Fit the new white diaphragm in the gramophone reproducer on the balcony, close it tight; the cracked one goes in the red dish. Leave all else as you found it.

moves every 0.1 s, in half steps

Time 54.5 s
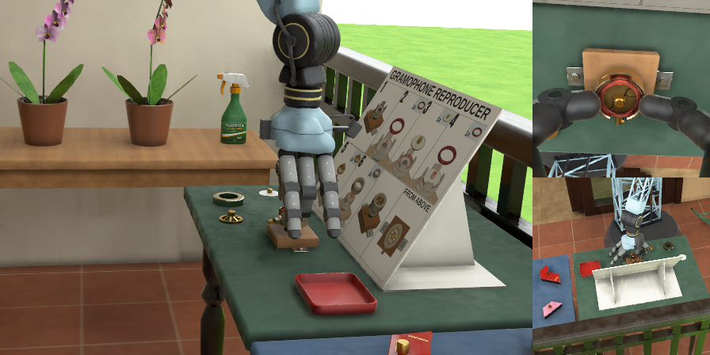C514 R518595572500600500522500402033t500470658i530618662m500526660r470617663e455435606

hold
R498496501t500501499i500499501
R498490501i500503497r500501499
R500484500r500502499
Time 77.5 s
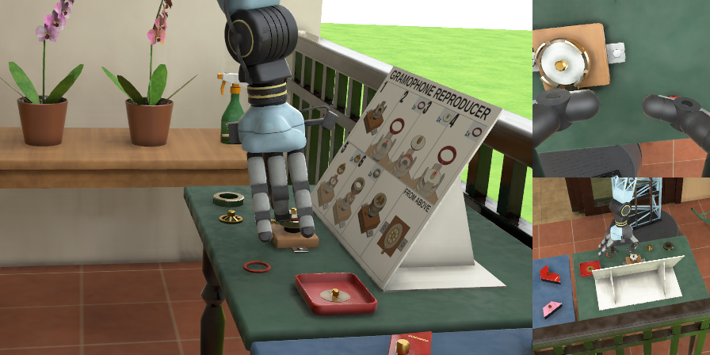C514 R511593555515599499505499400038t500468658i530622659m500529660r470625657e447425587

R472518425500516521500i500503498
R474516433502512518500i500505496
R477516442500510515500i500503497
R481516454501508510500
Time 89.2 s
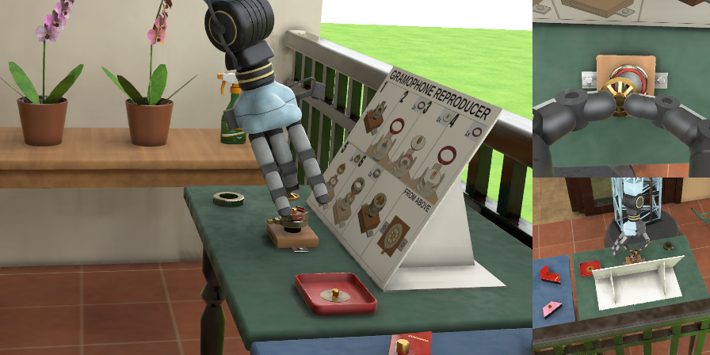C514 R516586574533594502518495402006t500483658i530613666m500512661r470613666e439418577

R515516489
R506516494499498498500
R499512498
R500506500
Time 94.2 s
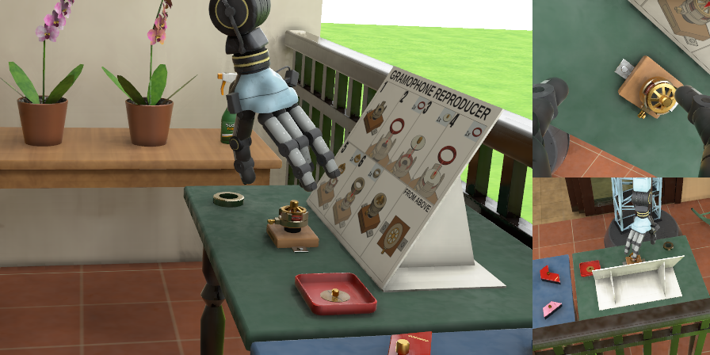C514 R509583587526597503571483431107t500435681i530602674m500565682r470602673e436415587

Rt500477496i500489505
Rt500488496i500495502m500511497r500495502
Rm500507498
Rt500497498i500497500m500501498r500497500
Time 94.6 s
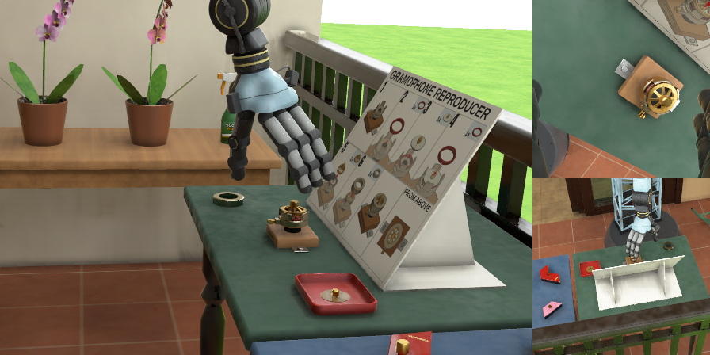C514 R509583587526597503571483431152t500409676i530591678m500589678r470591678e436415587

R500494500t500504499i500494500m500495499r500493500
R500490500t500508500i500492500m500491500r500491500
R494490508498498501500t500510500i500491500m500490500r500490500
R489496518498492501500t500510500i500490500m500490500r500490500
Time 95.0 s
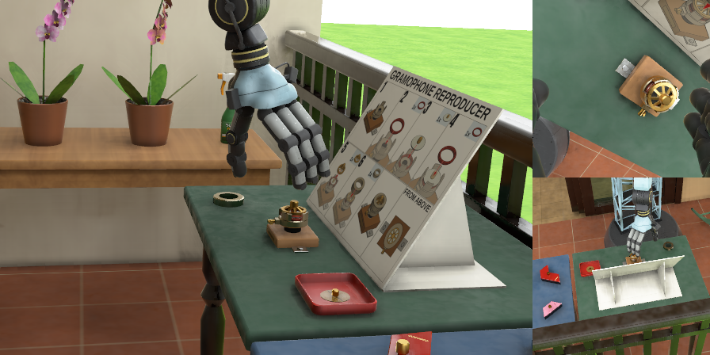C514 R508581588525597503572483432136t500418677i530580679m500578678r470579678e434414588

R483504531495480504500t500508500i500490500m500490500r500489500
R478510536491466505500t500507500i500489500m500490500r500489500
R474516544488450508500t500506499i500489499m500489500r500489500
R472520549488436508500t500506499i500489500m500489500r500489500
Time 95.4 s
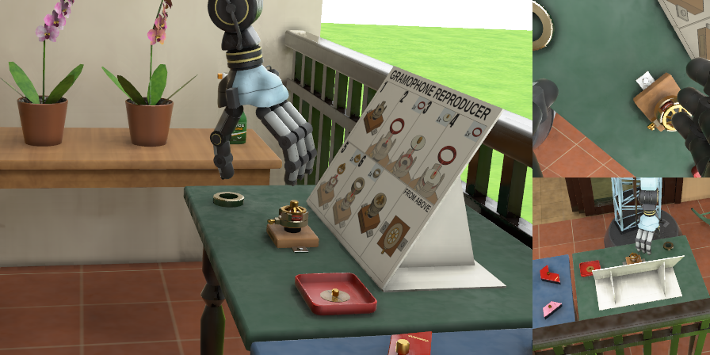C514 R503584596520598503589483458115t500427676i530566678m500565678r470565678e435414593

R472520549489430510500t500507499i500489500m500488500r500489500
R471520547487430513500t500508500i500489500m500488500r500489500
R473520547489430512500t500509500i500489500m500488500r500489500
R473522547491430511500t500510500i500489500m500489500r500489500
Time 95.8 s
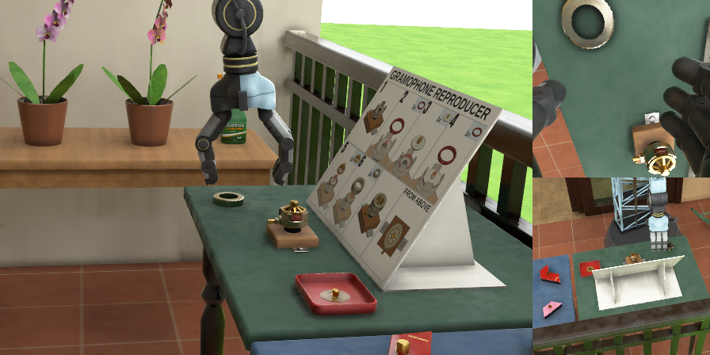C514 R497588606511599502599489510092t500435676i530553678m500551678r470552678e437416596

R474520544494434513500t500510500i500490500m500495500r500495500
R476518543494440513500t500510500i500495500m500495500r500495500
R479516538495450510500t500510500i500496500r500496500
R481514533498460507500t500510500m500498500
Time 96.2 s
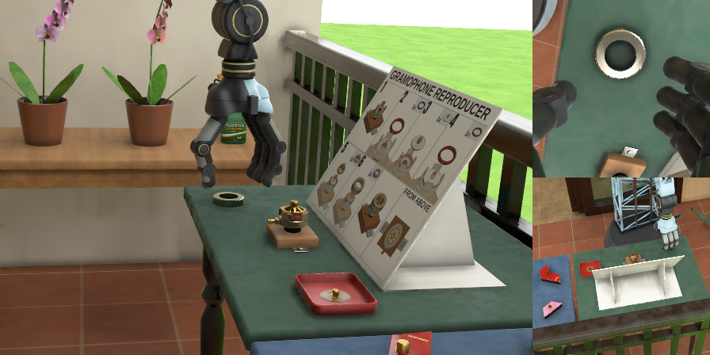C514 R492592615502600500586498551075t500446676i530546678m500545678r470546678e441419598

R483512526499472504500t500501500m500498500r500499500
R488510521499480504500t500503500i500496500m500497500r500496500
R490508516t500502500i500499500m500499500r500499500
R495504510500496500500t500501500
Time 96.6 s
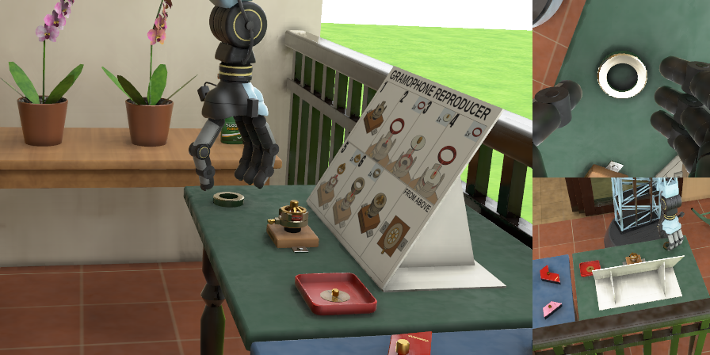C514 R490594619500600500579500561070t500450676i530544678m500543678r470544678e443421599

R497502505t500505500i500499500m500499500r500498500
R499500503500500500500t500501500i500501500m500501500r500501500
hold
Rt500502500
hold
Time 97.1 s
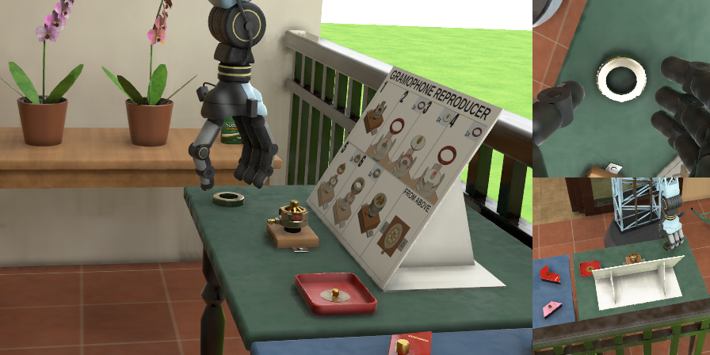C514 R489595620500600500579500561069t500452676i530544678m500544678r470544678e443421600

R500510500
R500520500
R501528502
R501530502
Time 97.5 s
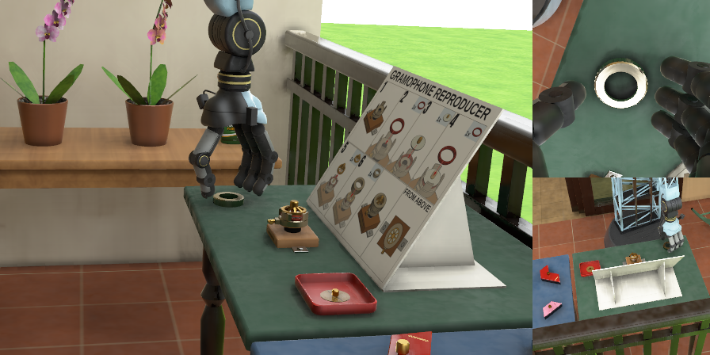C514 R490598620500600500579500561067t500453676i530544678m500544678r470544678e445424601

R498524501
R500516500500500500500
R500508500
hold
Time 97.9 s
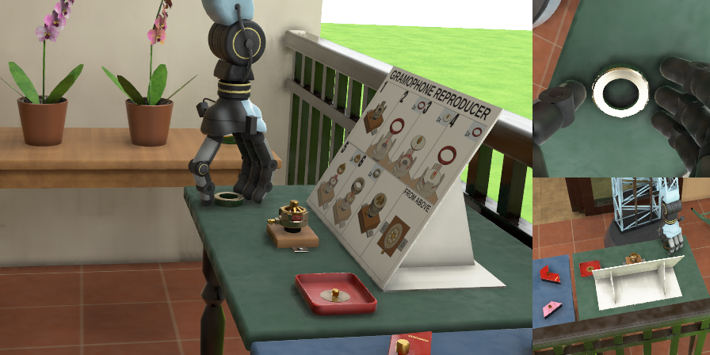C514 R489602620500600500579500561067t500453676i530544678m500544678r470544678e448426602

hold
Rt500502500i500498500m500498500r500498500
Rt500506500i500495500m500495500r500495500
Rt500509500i500491500m500491500r500491500
Rt500511500i500489500m500489500r500489500
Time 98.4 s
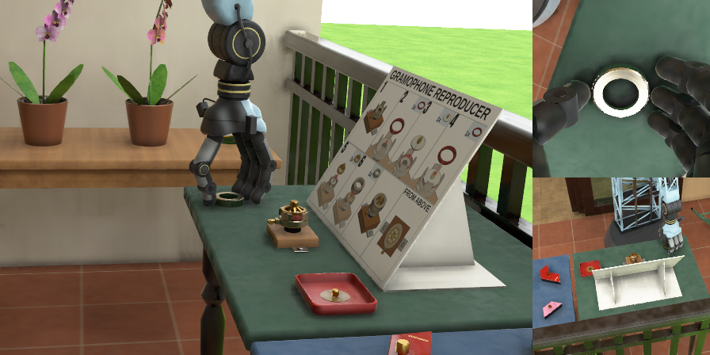C514 R489602620500600500579500561056t500459676i530538678m500538678r470538678e448426602

Rt500503499i500498500m500499500r500499500
Rt500505498i500499499m500498499r500499499
Rt500507498i500499499m500496499r500499499
hold
Rt500507499i500497500m500493499r500497500
hold
R500494500i500498500m500492499r500498500
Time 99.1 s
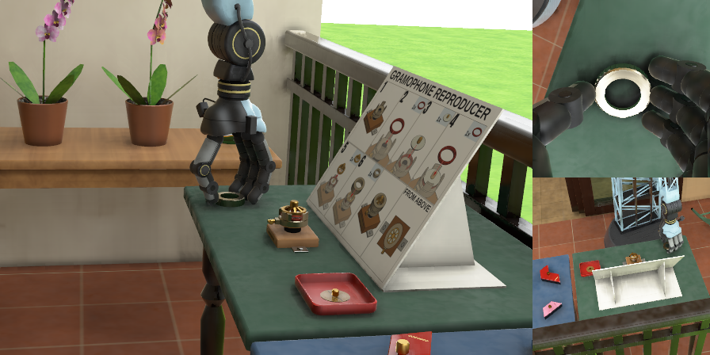C514 R489602620500600500579500561052t500463675i530534677m500538678r470534677e448426602

R501488497i500498500r500498500
R505484490500494500500t500506499m500491499
R511482482500486500500
R517478474500472500500
